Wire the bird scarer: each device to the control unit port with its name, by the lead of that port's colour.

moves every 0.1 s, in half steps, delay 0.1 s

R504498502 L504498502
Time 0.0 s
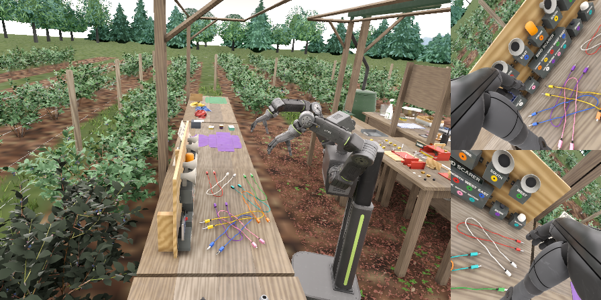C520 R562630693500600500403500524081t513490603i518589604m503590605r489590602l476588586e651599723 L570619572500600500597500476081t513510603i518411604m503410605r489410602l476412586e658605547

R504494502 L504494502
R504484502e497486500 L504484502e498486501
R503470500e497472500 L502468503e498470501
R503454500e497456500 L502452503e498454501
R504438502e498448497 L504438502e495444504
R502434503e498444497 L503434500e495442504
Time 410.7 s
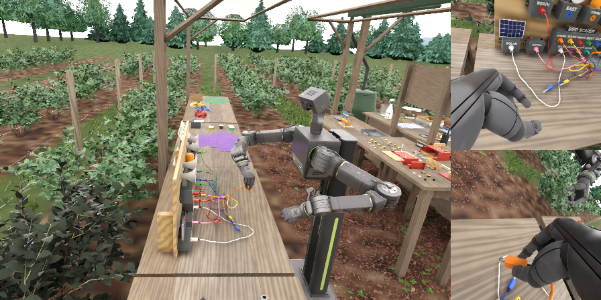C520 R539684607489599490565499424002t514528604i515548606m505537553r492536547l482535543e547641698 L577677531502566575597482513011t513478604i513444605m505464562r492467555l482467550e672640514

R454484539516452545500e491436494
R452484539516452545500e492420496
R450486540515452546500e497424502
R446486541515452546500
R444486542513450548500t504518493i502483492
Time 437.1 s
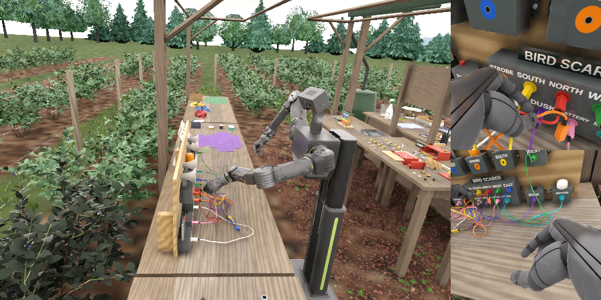C520 R568677718508566425402517504012t512522605i513557606m505537562r492534555l482533550e629584742 L482701624454575548572500570002t513471604i513449605m505464562r492466555l482467550e552645556

L501510502
L502504499
hold
Lt500496500i500504500
Lt500494500i501506500
Lt500494500i501507500
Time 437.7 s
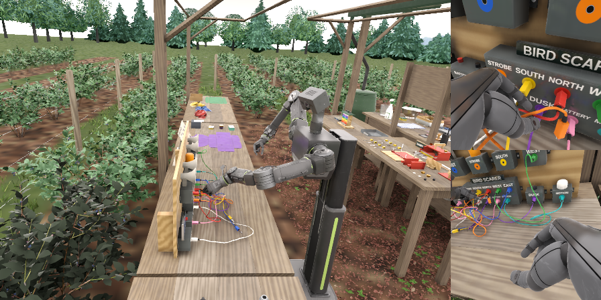C520 R568677718508566425402517504012t512522605i513557606m505537562r492534555l482533550e629584742 L482703624453575548572500570004t512473605i513448606m505464562r492466555l482467550e552646557

Lt500494500i501507500
Lt500494500i501507499
Lt500494500i501507499
Lt500493499i501507498
Lt500490498i501508498
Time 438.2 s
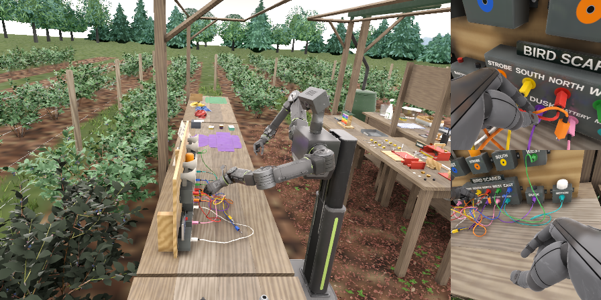C520 R568677718508566425402517504012t512522605i513557606m505537562r492534555l482533550e629584742 L482703624453575548572500570000t513467606i514455606m505464562r492466555l482467550e552646557

Lt501483493i503517493m500500498r500500498l500500499
Lt503474488i505526487m500500497l501500498
Lt503472485i506530484r500500497
Lt503473486i506528485m500500497l501499498
Lm500500497r500500498l501500498
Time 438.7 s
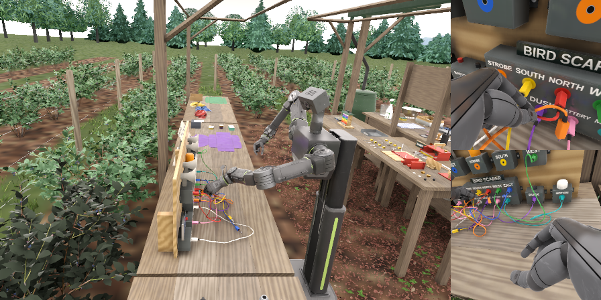C520 R568677718508566425402517504012t512522605i513557606m505537562r492534555l482533550e629584742 L482703624453575548572500570000t513464605i514456606m505463559r492466553l482467548e552646557

Lr500500498
L502498499500498500500m500500497r500500498l500500498
Lr500500498l500500498
Lm500500498r500500498
Lm500500498r500500498l500500498
